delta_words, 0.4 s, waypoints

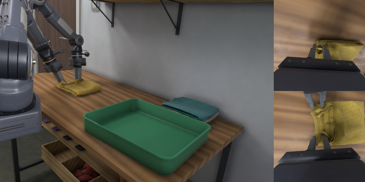R -409 352 1205, 37 90 23, 78 -17 -60, 22. L -336 353 1299, 9 98 -16, 79 -16 -59, 22. Base. Camera 392, 3 30 95, 100 -8 0

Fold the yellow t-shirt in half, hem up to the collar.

R left 21 up 9 away 16 tipaway 4 tipleft 5 open 8 L left 22 up 9 away 17 tipaway 4 tipleft 5 open 8 B500500500
